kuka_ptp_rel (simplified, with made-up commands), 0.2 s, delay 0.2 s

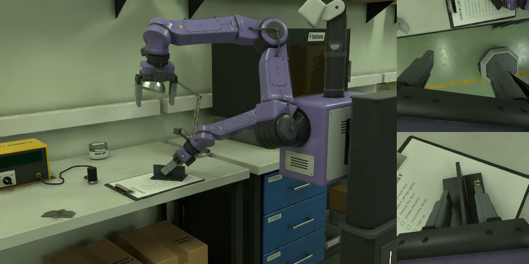R joints 89 -23 70 46 53 45 43, 597 280 38, 60 45 -66, 60 -80 0, 40. L joints 164 -19 -65 103 70 -102 127, 366 467 348, 28 -7 -96, -31 -95 -2, 94. Torso joints 701. Camera -734 1158 518, 77 -60 -21, -62 -79 -2

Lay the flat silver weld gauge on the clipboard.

R: PTP_REL {A1 4.81, A2 4.50, A3 0.97, A4 8.81, A5 -0.82, A6 2.82, A7 2.71}
L: PTP_REL {A1 -2.83, A2 1.84, A3 -0.91, A4 1.83, A5 0.99, A6 7.66, A7 -2.83}
